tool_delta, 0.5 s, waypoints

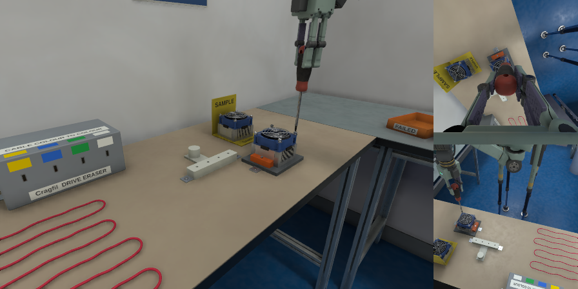R 215 52 645, 0 100 0, 35 0 -94, 33. Base. Camera 1128, 0 40 92, 100 -1 0

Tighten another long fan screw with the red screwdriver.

R500500499501500366490 B500500500
